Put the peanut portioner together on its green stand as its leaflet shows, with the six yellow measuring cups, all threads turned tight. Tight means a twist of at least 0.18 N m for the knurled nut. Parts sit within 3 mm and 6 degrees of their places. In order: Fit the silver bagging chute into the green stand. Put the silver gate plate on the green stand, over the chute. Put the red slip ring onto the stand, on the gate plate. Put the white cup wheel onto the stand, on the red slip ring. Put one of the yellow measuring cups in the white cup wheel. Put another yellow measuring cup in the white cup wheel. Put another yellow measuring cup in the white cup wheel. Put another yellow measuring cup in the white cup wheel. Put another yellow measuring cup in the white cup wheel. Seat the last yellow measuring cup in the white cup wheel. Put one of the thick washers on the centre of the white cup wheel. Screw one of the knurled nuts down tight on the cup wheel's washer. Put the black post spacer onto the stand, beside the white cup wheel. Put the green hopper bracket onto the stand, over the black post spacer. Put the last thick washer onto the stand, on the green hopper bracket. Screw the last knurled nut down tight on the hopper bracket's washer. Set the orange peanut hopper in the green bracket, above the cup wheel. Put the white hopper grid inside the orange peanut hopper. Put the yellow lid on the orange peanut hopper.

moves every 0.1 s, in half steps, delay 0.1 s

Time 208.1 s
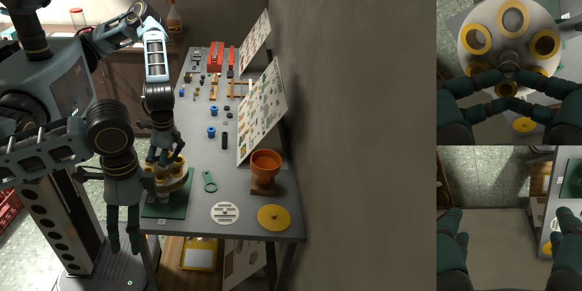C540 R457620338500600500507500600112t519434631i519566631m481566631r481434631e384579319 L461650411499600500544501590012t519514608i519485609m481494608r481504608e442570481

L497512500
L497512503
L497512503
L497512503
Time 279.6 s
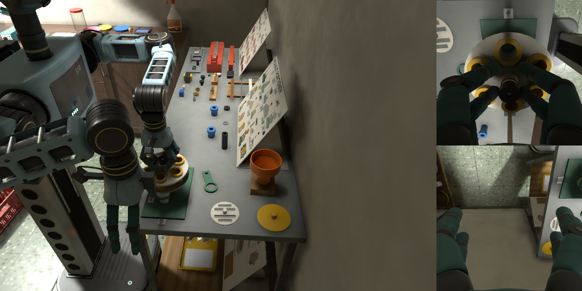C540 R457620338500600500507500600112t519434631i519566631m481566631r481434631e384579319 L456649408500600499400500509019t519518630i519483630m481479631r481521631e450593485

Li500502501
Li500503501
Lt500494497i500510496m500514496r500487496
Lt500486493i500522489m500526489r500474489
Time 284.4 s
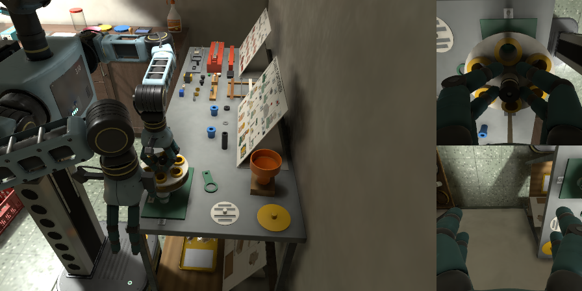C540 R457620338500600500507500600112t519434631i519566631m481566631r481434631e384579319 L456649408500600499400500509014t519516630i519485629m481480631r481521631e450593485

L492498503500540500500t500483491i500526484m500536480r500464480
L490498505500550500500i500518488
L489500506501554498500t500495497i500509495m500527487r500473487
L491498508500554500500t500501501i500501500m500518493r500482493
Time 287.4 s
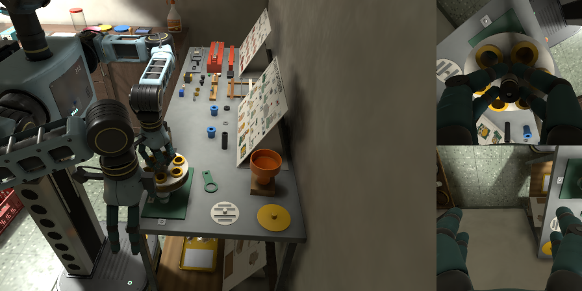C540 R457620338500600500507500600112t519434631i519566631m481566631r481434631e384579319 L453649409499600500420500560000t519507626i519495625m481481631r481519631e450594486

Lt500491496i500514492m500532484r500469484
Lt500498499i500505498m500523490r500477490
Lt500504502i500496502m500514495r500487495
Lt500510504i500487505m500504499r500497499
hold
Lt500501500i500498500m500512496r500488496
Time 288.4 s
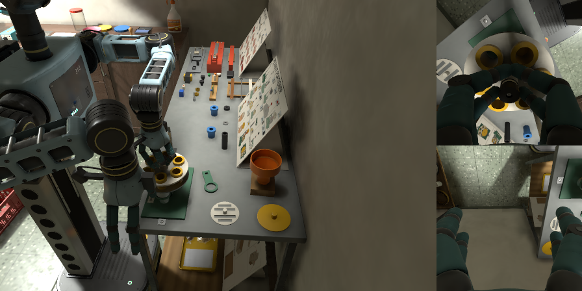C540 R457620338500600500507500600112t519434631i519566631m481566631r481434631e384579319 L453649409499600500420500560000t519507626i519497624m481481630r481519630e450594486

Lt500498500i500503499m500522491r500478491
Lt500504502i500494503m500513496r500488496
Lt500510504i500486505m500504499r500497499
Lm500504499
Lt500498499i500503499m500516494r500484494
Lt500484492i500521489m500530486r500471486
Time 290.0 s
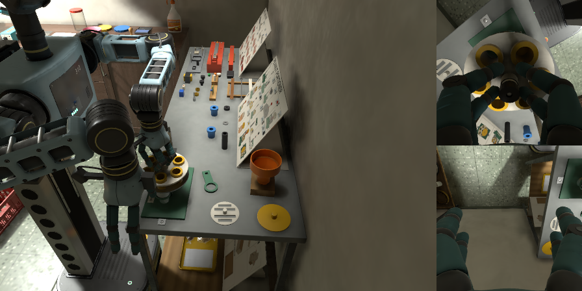C540 R457620338500600500507500600112t519434631i519566631m481566631r481434631e384579319 L453649409499600500420500560009t519513629i519488628m481480631r481520631e450594486

Lt500485491i500522486
Lt500492496i500512493m500531484r500469484
Lt500498500i500504499m500522491r500478491
Lt500505503i500495503m500513496r500487496
Lt500510504i500486505m500504499r500497499
Li500488504m500504499
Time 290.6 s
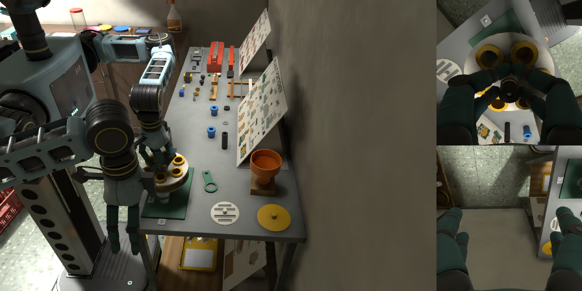C540 R457620338500600500507500600112t519434631i519566631m481566631r481434631e384579319 L453649409499600500420500560000t519509627i519495625m481480631r481520631e450594486

Lt500499500i500500499m500513496r500487496
Lt500486494i500519491m500527488r500473488
Lt500479489i500529483m500537479r500463480
Li500523486r500464480
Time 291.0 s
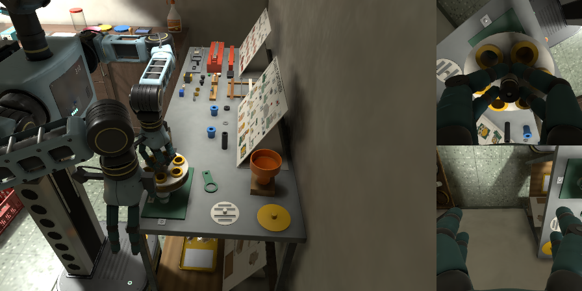C540 R457620338500600500507500600112t519434631i519566631m481566631r481434631e384579319 L453649409499600500420500560000t519507627i519495625m481481631r481519631e450594486

Lt500492495i500512493m500531484r500469484
Lt500498499i500504498m500522490r500478490
Lt500504502i500495503m500513496r500488496
Lt500510504i500486506m500504499r500497499
Li500487505
Lt500499500i500499500m500513496r500487496
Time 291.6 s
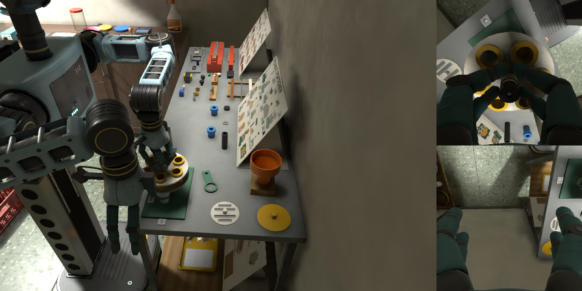C540 R457620338500600500507500600112t519434631i519566631m481566631r481434631e384579319 L454649409499600500420500560009t519514629i519489628m481480631r481520631e450594486

Lt500486494i500519490m500527488r500473488
Lt500479489i500530482m500537479r500463480
Li500523486r500464480
Lt500491495i500513492m500532483r500469483
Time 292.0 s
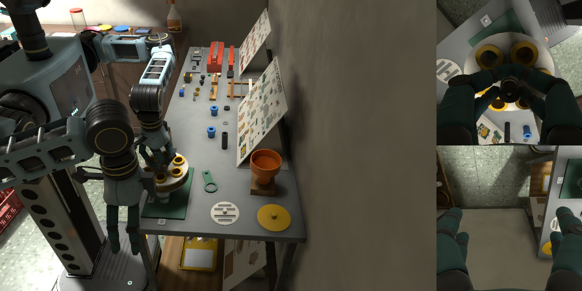C540 R457620338500600500507500600112t519434631i519566631m481566631r481434631e384579319 L453649409499600500420500560000t519507626i519496624m481481631r481519631e450594486

Lt500498499i500505498m500523490r500477490
Lt500504502i500496502m500514495r500487495
Lt500510504i500486505m500504499r500497499
hold
Lt500501500i500498501m500512496r500488496
Lt500487494i500517492m500526489r500474489
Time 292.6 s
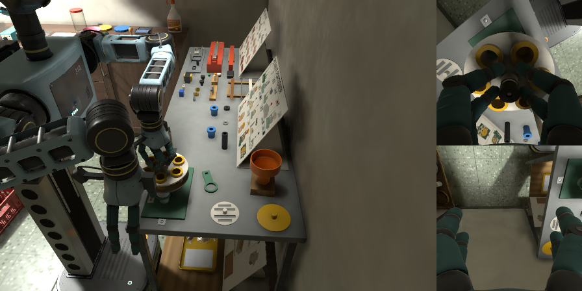C540 R457620338500600500507500600112t519434631i519566631m481566631r481434631e384579319 L454649409499600500420500560014t519516630i519486629m481480631r481521631e450594486

Lt500479489i500530482m500537479r500463480
Li500524485r500464480
L497498503500504500500t500492496i500512493m500530484r500470485
L496498505500514500500t500499500i500503499m500522491r500479491
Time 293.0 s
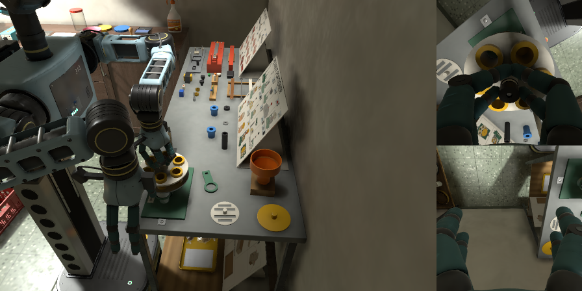C540 R457620338500600500507500600112t519434631i519566631m481566631r481434631e384579319 L453649409499600500420500560000t519507626i519497624m481481631r481519630e450594486

L495498506500522500500t500505503i500494503m500512496r500489496
L495498506500528500500t500510504i500486505m500504499r500497499
L496498507500530500500i500488504
L496500507500532500500t500498499i500502499m500515495r500485495
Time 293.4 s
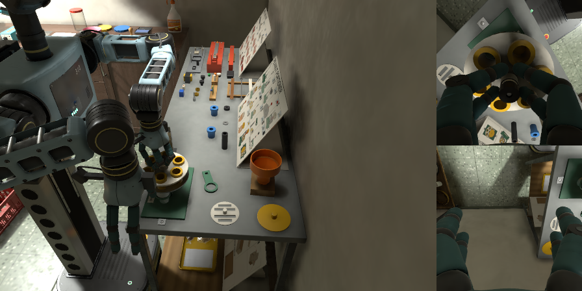C540 R457620338500600500507500600112t519434631i519566631m481566631r481434631e384579319 L453649409499600500425499567005t519512629i519491627m481480631r481520631e450594486

L495500506500532500500t500485493i500520490m500528487r500471487
L493500508500534500500t500479489i500529482m500536479r500463480
L495498506500532500500t500485492i500522486
L495498506500532500500t500493497i500512494m500530485r500470485
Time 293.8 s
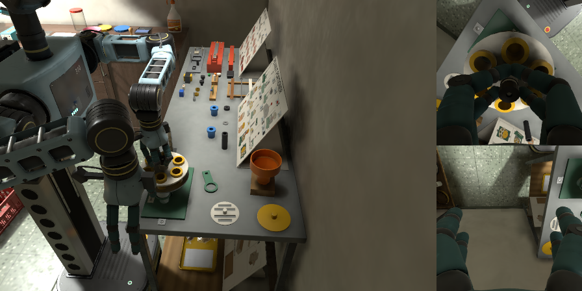C540 R457620338500600500507500600112t519434631i519566631m481566631r481434631e384579319 L453649410499600500440499580000t519507626i519496624m481481631r481519631e451594487

L495498506500532500500t500499500i500503499m500521491r500479491
L495498506498534499500t500505502i500494503m500511496r500489496
L496498507498530499500t500510504i500487505m500503499r500497499
Lt500508503
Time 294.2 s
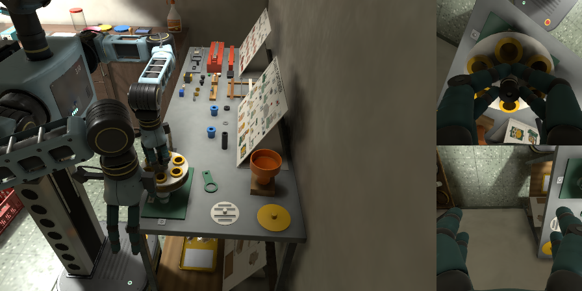C540 R457620338500600500507500600112t519434631i519566631m481566631r481434631e384579319 L452649411500600500454500589000t519510627i519494626m481481631r481520631e451594487

L498500506500512500500t500498499i500502499m500515495r500485495
L497500503t500485493i500520489m500528487r500472487
Lt500479489i500529482m500536480r500464480
Lt500485493i500522487m500536480
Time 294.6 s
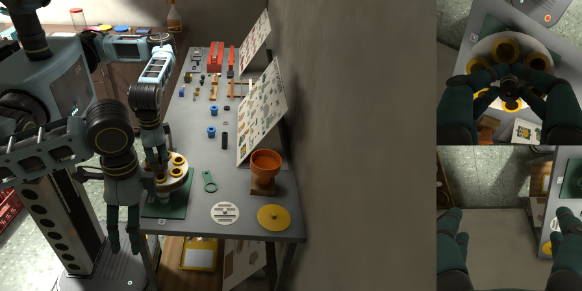C540 R457620338500600500507500600112t519434631i519566631m481566631r481434631e384579319 L452649411500600500460500592000t519507626i519496624m481481631r481519630e451594488

Lt500492497i500512494m500530485r500470485
Lt500499500i500503499m500521491r500479491
Lt500505502i500494502m500512496r500488496
Lt500510504i500487505m500504499r500496499
Lt500508503m500504499r500496499
Lt500498499i500502499m500515495r500485495
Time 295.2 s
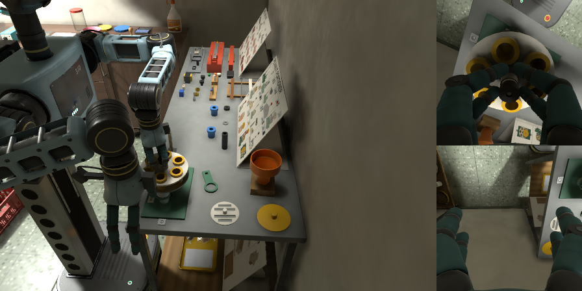C540 R457620338500600500507500600112t519434631i519566631m481566631r481434631e384579319 L452649411500600500460500592009t519514629i519489628m481480631r481520631e451594488

Lt500485493i500520489m500528487r500472487
Lt500479489i500529482m500536480r500464480
Lt500485492i500521487m500536480
Lt500492496i500512494m500530485r500470485
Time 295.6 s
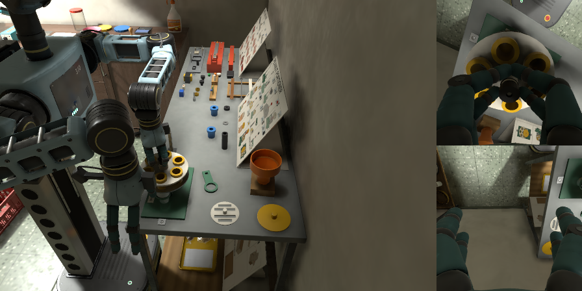C540 R457620338500600500507500600112t519434631i519566631m481566631r481434631e384579319 L452649411500600500460500592000t519507626i519496624m481481631r481519630e451595488

Lt500499499i500503499m500521491r500479491
Lt500505502i500494503m500512496r500488496
Lt500510504i500487505m500504499r500496499
Lm500504499r500496499
Lt500498499i500502499m500515495r500485495
Lt500485493i500520490m500528487r500472487
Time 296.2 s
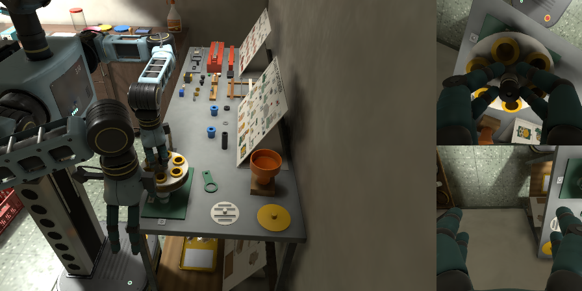C540 R457620338500600500507500600112t519434631i519566631m481566631r481434631e384579319 L452649411500600500461500592014t519516630i519486629m481480631r481521631e451594488

Lt500479489i500529482m500537479r500464480
Lt500485493i500522487m500536480r500464480
Lt500492496i500512493m500530485r500470485
Lt500499500i500503499m500521491r500479491
Lt500505502i500494502m500512496r500488496
Lt500510504i500486505m500504499r500496499
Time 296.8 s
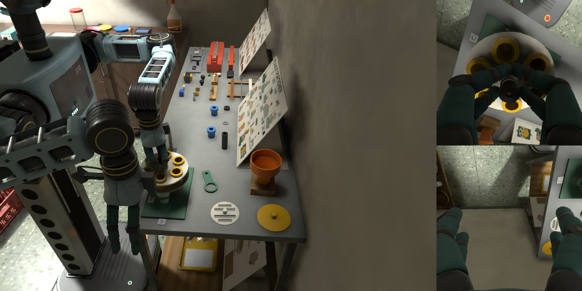C540 R457620338500600500507500600112t519434631i519566631m481566631r481434631e384579319 L452649411500600500460500592000t519508627i519496625m481481631r481520630e451595488

Lm500504499r500496499
Lt500507502i500489503m500502499r500498499
Lt500508501i500490502m500498500r500502500
Lt500510501i500490502m500495500r500504500
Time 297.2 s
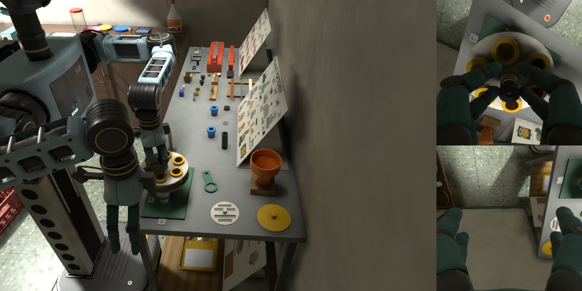C540 R457620338500600500507500600112t519434631i519566631m481566631r481434631e384579319 L452649411500600500461500592020t519518630i519482629m481479631r481521631e451594488

Lr500504500
hold
L497494503t500501500
L499476504
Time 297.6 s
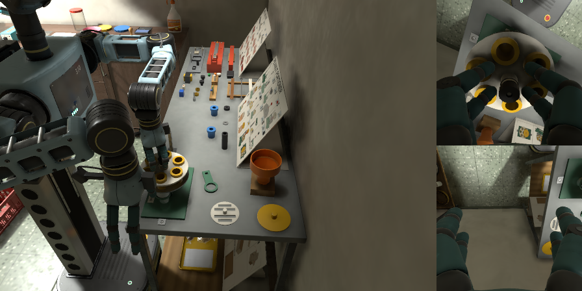C540 R457620338500600500507500600112t519434631i519566631m481566631r481434631e384579319 L452649411500600500461500592036t519527631i519474631m481475631r481525631e451595488

L502454510500496500500i500501500m500501500
L522444532500488500500t500496499i500507499m500506499r500494499
L543446561500476500500t500499500i500501500m500501500r500500501
L565464590500466500500t500496499i500506499m500506499r500494499
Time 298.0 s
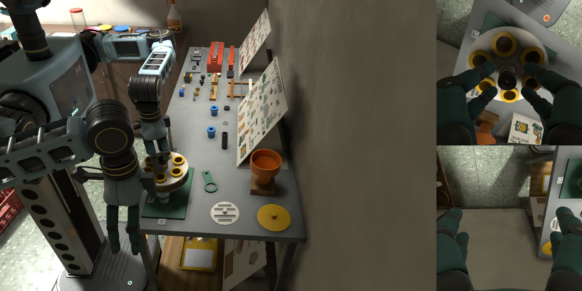C540 R457620338500600500507500600112t519434631i519566631m481566631r481434631e384579319 L454643413500600500458500591032t519525631i519477631m481477631r481523630e451592489

L577482606500458500500t500500501i500498500m500498500r500502500
L585498616500454500500r500502500
L585510618500454500500m500497501
L584522617501454498500
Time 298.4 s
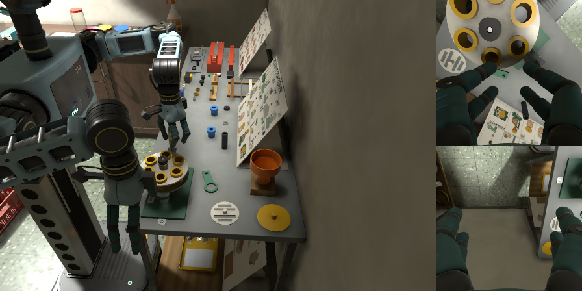C540 R457620338500600500507500600112t519434631i519566631m481566631r481434631e384579319 L466640429500600499439500579032t519524631i519476631m481477631r481524631e452591503

L584534614503454500500
L584544614503454500500
L582550613503456500500
L582554613501456498500
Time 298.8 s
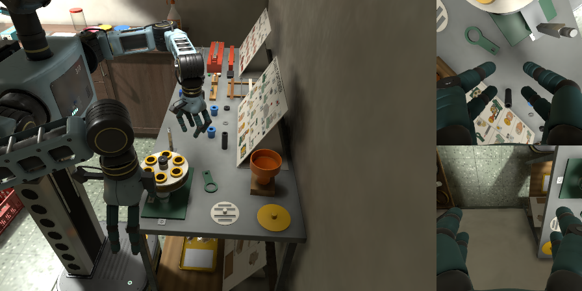C540 R457620338500600500507500600112t519434631i519566631m481566631r481434631e384580319 L480646447499600500421500561033t519525632i519476631m481476631r481525631e451594517

L581554612501456498500
L581556612501456498500
L579556610501458498500
L577556606501460498500
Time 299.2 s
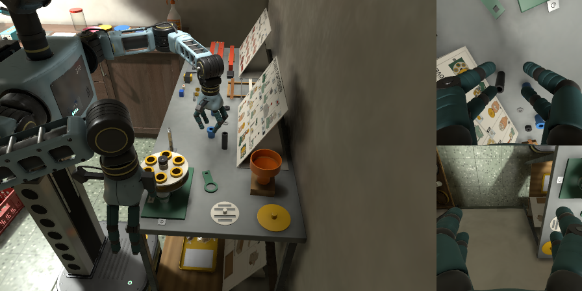C540 R457620338500600500507500600112t519434631i519566631m481566631r481434631e384580319 L493654464499600500409499541033t519525632i519476631m481476631r481525631e448598526

L571556598501462498500
L555556577501470498500
L535550551500480497500
L516536527
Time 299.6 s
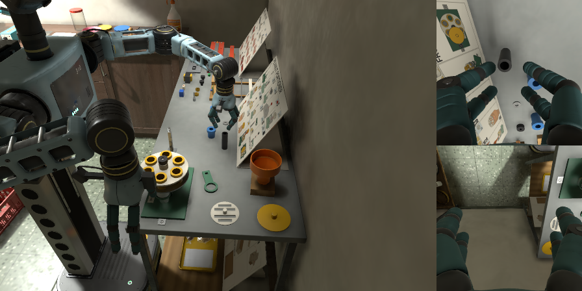C540 R457620338500600500507500600112t519434631i519566631m481566631r481434631e384580319 L504663479499600500403499522033t519525632i519476631m481476631r481525631e447602529

hold
hold
L499502502
hold
